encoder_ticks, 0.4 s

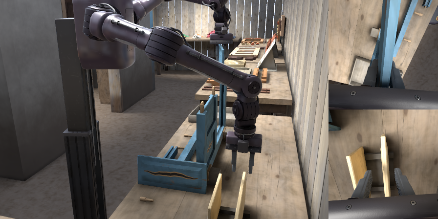R joints 77 40 -107 61 -63 3 35, 555 -331 180, -1 0 -100, 98 -21 -1, 42. L joints 131 45 -138 90 -74 27 36, 528 336 448, 0 0 -100, -100 1 0, 18. Torso joints 875. Base. Camera 396 -1301 692, -9 95 -30, 100 9 -3
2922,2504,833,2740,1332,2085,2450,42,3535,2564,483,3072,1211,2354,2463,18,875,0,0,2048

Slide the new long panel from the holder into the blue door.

2913,2488,830,2710,1343,2088,2442,42,3536,2564,483,3072,1209,2355,2462,0,875,0,0,2048
